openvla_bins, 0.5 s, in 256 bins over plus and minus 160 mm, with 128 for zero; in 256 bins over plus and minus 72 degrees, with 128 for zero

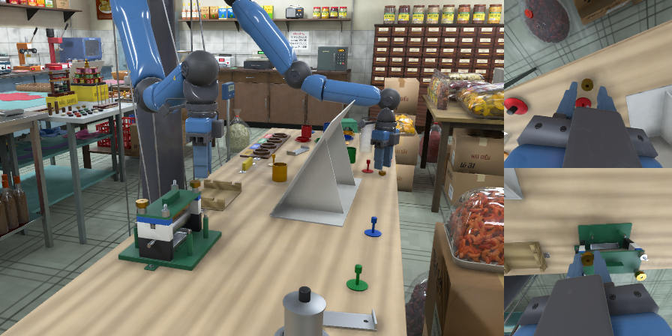R -109 5 994, -1 96 27, -14 27 -95, 23. L 450 -12 1530, -1 96 28, -76 18 -63, 40. Base. Camera 1273, 1 -96 -28

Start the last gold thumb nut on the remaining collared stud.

128 128 128 128 128 128 0 128 144 132 128 129 129 108 128 128 128
